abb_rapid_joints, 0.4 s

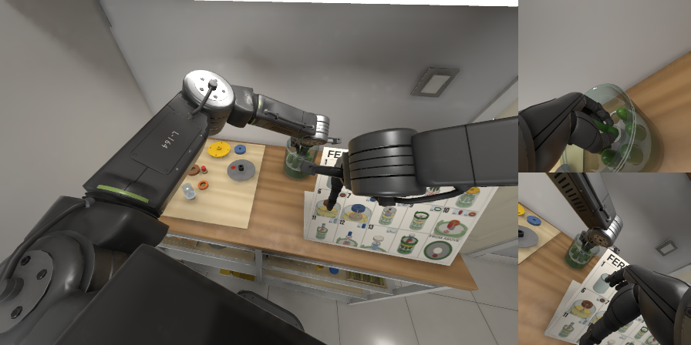R joints 135 22 -116 133 -101 68 -69, 402 -30 1106, 0 0 -100, 100 0 0, 81, tips 13 -10 103, 18 89 104, 3 90 105, -11 90 102, -24 88 86. L joints 100 13 -121 75 67 -66 101, 643 84 964, 0 0 -100, -89 -46 0, 8, tips 12 -29 103, 21 -48 105, 4 -50 105, -8 -35 47, -18 -35 42. Torso joints 760. Base. Head 24 49. Camera 126 32 1426, 59 27 -76, 41 -91 0
T_ROB_R: MoveAbsJ [134.5,22.3,-116.4,132.9,-101.3,68.1,-68.9], vmax, fine, tool0;
T_ROB_R: g_MoveTo 80.6;
T_ROB_R: Set_thumb [12.5,-10.4,103.3];
T_ROB_R: Set_index [17.7,89.0,104.3];
T_ROB_R: Set_middle [3.3,89.6,105.3];
T_ROB_R: Set_ring [-10.5,89.9,102.2];
T_ROB_R: Set_little [-23.7,87.9,85.7];
T_ROB_L: MoveAbsJ [99.9,13.2,-121.4,75.4,67.2,-66.1,100.6], vmax, fine, tool0;
T_ROB_L: g_MoveTo 7.6;
T_ROB_L: Set_thumb [12.3,-28.7,103.5];
T_ROB_L: Set_index [20.5,-48.2,104.5];
T_ROB_L: Set_middle [4.2,-49.7,104.7];
T_ROB_L: Set_ring [-8.1,-35.4,46.8];
T_ROB_L: Set_little [-18.4,-35.0,42.5];
Set_torso [759.7];
Set_base [0.0,0.0,0.0];
Set_head [24.0,49.3];

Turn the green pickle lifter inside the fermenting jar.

T_ROB_L: MoveAbsJ [99.6,13.2,-121.4,75.3,66.9,-65.9,100.7], vmax, fine, tool0;
T_ROB_L: g_MoveTo 0.0;
T_ROB_L: Set_thumb [14.6,-44.6,97.9];
T_ROB_L: Set_index [18.6,-40.3,101.3];
T_ROB_L: Set_middle [4.9,-42.0,101.2];
T_ROB_L: Set_ring [-8.1,-35.5,46.6];
T_ROB_L: Set_little [-18.2,-35.0,42.4];
Set_base [0.0,0.1,0.0];
